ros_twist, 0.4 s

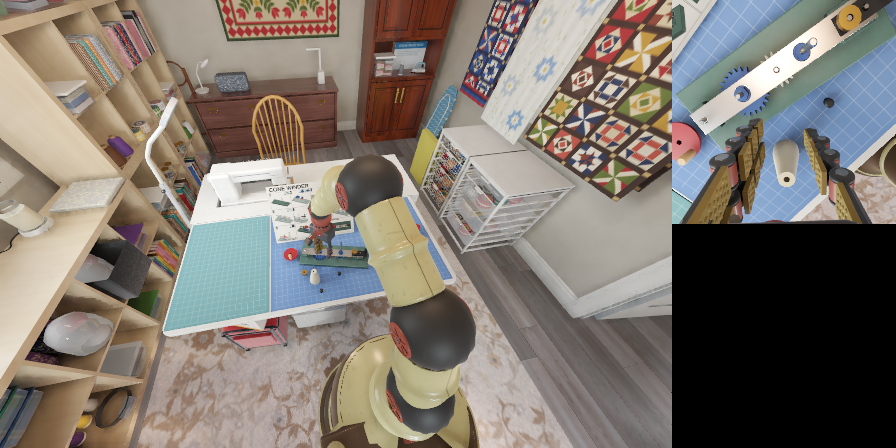R 585 71 148, 0 -1 -100, -78 -62 1, 42. Camera 52 171 988, 61 -18 -77, -28 -96 0

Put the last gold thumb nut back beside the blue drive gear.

twist: {linear: {x: -0.012, y: 0.141, z: -0.107}, angular: {x: -0.02, y: 0.01, z: 1.30}}
gripper: {position: 0.042}
